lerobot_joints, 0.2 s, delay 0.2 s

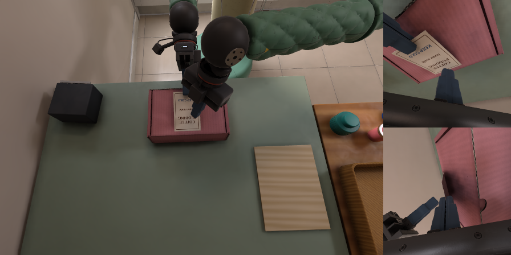R joints 7 -2 -26 102 -2 -39 -87, 790 97 113, 85 40 -34, -31 -14 -94, 0. L joints 42 33 -50 97 42 -82 26, 847 152 132, 35 -13 -93, 34 94 0, 0. Torso joints 901. Base. Camera 1041 234 624, -29 -15 -95, -40 92 -2
{"right_j1.pos": 7.4, "right_j2.pos": -2.0, "right_j3.pos": -26.5, "right_j4.pos": 101.7, "right_j5.pos": -1.6, "right_j6.pos": -38.7, "right_j7.pos": -86.9, "right_grip.pos": 0, "left_j1.pos": 42.0, "left_j2.pos": 32.8, "left_j3.pos": -50.2, "left_j4.pos": 97.1, "left_j5.pos": 42.1, "left_j6.pos": -81.6, "left_j7.pos": 25.9, "left_grip.pos": 0, "t1.pos": 900.8, "forward.pos": 0.0, "left.pos": 0.0, "turn_left.pos": 0.0}

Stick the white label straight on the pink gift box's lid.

{"right_j1.pos": 6.1, "right_j2.pos": -2.1, "right_j3.pos": -26.3, "right_j4.pos": 101.4, "right_j5.pos": -1.8, "right_j6.pos": -37.2, "right_j7.pos": -87.5, "right_grip.pos": 0, "left_j1.pos": 41.8, "left_j2.pos": 29.7, "left_j3.pos": -51.4, "left_j4.pos": 91.7, "left_j5.pos": 39.9, "left_j6.pos": -78.3, "left_j7.pos": 24.9, "left_grip.pos": 0, "t1.pos": 900.7, "forward.pos": 0.0, "left.pos": 0.0, "turn_left.pos": 0.0}
